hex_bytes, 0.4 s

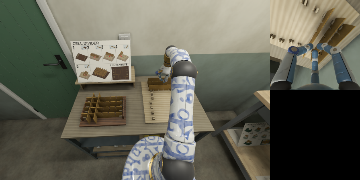R 232 607 640, 1 100 0, -4 0 100, 12, tips 0 -14 147, 12 7 147, -12 7 146. Base. Head -3 49. Camera 741, 0 75 66, 100 0 0

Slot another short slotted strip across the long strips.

8047ED9CC800800800DD08007DA80081180C7FF7EF80C7FF800800800800800
